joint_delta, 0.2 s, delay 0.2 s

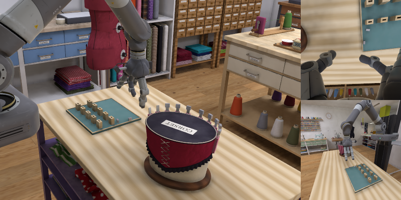R joints 3 46 15 91 -32 55 -68, 653 76 925, -2 -3 -100, 28 96 -3, 62, tips 0 -53 176, 30 125 157, 0 32 161, -30 121 160. Torso joints 820. Base. Camera -201 -898 1520, 63 65 -42, 73 -68 4

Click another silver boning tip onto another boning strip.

R459572508459489459506471t500520482i500500500m500489499r500504496 B500500500
